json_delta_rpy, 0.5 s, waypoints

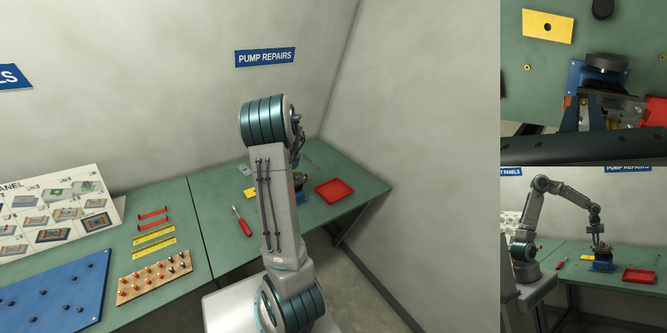R 477 -233 175, -1 -1 -100, 35 -94 0, 12. Base. Head -20 41. Camera 3 121 727, 71 -26 -66, -35 -94 0

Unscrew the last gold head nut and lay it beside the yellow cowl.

{"arm": {"position": {"x": 0.1, "y": 0.0, "z": -0.1}, "rotation": {"roll": 1.0, "pitch": -0.4, "yaw": 69.2}, "grip": 0.00}}
